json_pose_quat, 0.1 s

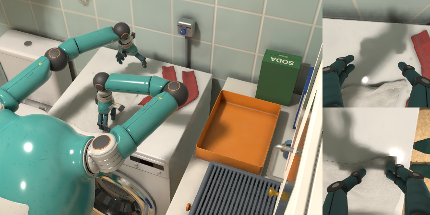R 372 -67 868, -1 0 -100, -100 -1 1, 45, tips 0 -32 145, 12 30 147, -12 30 147. L 707 -24 916, 28 -1 -96, 0 -100 1, 100, tips 0 59 145, 12 -58 146, -12 -58 146. Base. Camera -609 -747 2181, 63 28 -72, 38 -92 -3
{"right": {"position": [0.372, -0.067, 0.868], "rotation": [0.002, 0.709, -0.705, -0.002], "gripper": 0.045, "thumb": [0.000, -0.032, 0.145], "index": [0.012, 0.030, 0.147], "middle": [-0.012, 0.030, 0.147]}, "left": {"position": [0.707, -0.024, 0.916], "rotation": [0.005, 0.990, 0.000, 0.141], "gripper": 0.100, "thumb": [0.000, 0.059, 0.145], "index": [0.012, -0.058, 0.146], "middle": [-0.012, -0.058, 0.146]}, "base": [0.000, 0.000, 0.000]}

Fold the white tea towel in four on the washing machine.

{"right": {"position": [0.373, -0.067, 0.866], "rotation": [0.003, 0.709, -0.705, -0.001], "gripper": 0.046, "thumb": [0.000, -0.032, 0.146], "index": [0.012, 0.031, 0.147]}, "left": {"position": [0.704, -0.021, 0.916], "rotation": [0.004, 0.991, 0.014, 0.137], "gripper": 0.096, "thumb": [0.000, 0.055, 0.145], "index": [0.012, -0.054, 0.146], "middle": [-0.012, -0.054, 0.146]}}
